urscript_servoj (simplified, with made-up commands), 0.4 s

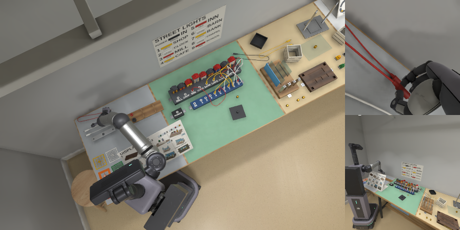R joints 103 17 20 73 79 39 -63, 607 -239 35, 0 1 -100, 69 -72 0, 0, tips 14 30 89, 16 47 91, 5 37 54, -9 35 48. Torso joints 819. Base. Camera -163 -179 1687, 22 -17 -96, -83 -55 -9
servoj([1.8036, 0.3004, 0.3474, 1.2717, 1.3828, 0.6854, -1.1042])
rq_move(255)
set_thumb([0.014, 0.030, 0.089])
set_index([0.016, 0.047, 0.091])
set_middle([0.005, 0.037, 0.054])
set_ring([-0.009, 0.035, 0.048])
set_torso([0.819])
set_base([0.000, 0.000, 0.0000])

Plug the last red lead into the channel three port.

servoj([1.8089, 0.3034, 0.3472, 1.2758, 1.3846, 0.6865, -1.1072])
set_thumb([0.018, 0.048, 0.078])
set_index([0.020, 0.030, 0.079])
set_middle([0.005, 0.038, 0.053])
set_ring([-0.009, 0.035, 0.047])
set_base([0.000, 0.000, 0.0001])
